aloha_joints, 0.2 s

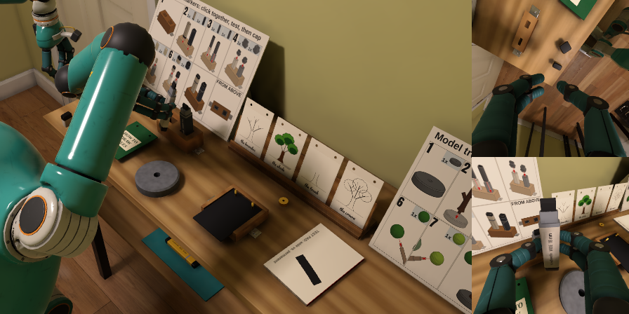R joints 159 18 -111 107 -101 94 44, 508 22 162, 78 -39 -48, -39 -91 12, 21, tips 0 -19 145, 12 19 146, -12 19 146. L joints 127 105 -78 125 -68 94 -102, 396 325 164, 1 0 -100, -87 -49 -1, 19, tips 0 19 146, 12 -17 147, -12 -17 146. Torso joints 346. Base. Camera -109 -860 980, 51 53 -68, 72 -69 1
[2.214, 1.838, -1.364, 2.186, -1.186, 1.646, -1.775, 0.15, 0.000, 0.019, 0.146, 0.012, -0.017, 0.147, -0.012, -0.017, 0.146, 2.771, 0.317, -1.939, 1.863, -1.763, 1.641, 0.771, 0.17, 0.000, -0.019, 0.145, 0.012, 0.019, 0.146, -0.012, 0.019, 0.146, 0.346, 0.000, 0.000, 0.000]

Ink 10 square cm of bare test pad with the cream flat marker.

[2.212, 1.837, -1.365, 2.186, -1.188, 1.644, -1.774, 0.15, 0.000, 0.019, 0.146, 0.012, -0.017, 0.146, -0.012, -0.017, 0.147, 2.727, 0.253, -1.990, 1.923, -2.053, 1.659, 0.884, 0.05, 0.000, 0.010, 0.130, 0.012, -0.004, 0.137, -0.012, -0.004, 0.136, 0.347, 0.000, 0.000, 0.000]
